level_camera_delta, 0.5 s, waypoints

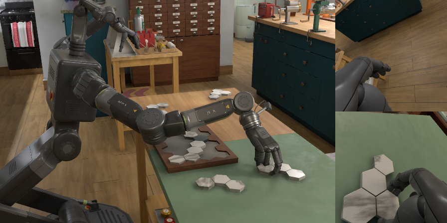R 305 625 1156, 0 100 -1, 57 0 -82, 48, tips 15 15 125, 24 78 126, 6 78 125, -10 40 65, -21 39 59. L -226 427 2216, 0 100 -1, -79 0 -61, 96, tips 15 12 123, 21 -106 124, 4 -106 125, -13 -107 122, -28 -104 102. Base. Camera 640, -1 34 94, 100 3 0

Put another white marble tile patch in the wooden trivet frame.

R500478500500500500483t503535490i499483496m499483495r500500494l501501496 L500500500 B500500500
